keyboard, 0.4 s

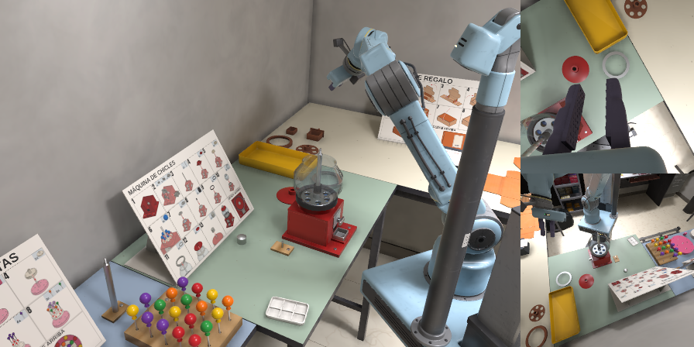R 246 505 1424, -30 77 57, 75 -17 64, 24. Base. Camera 918, 0 50 86, 100 0 0

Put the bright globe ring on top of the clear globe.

> d10 f12 w80 k1 q6 j2
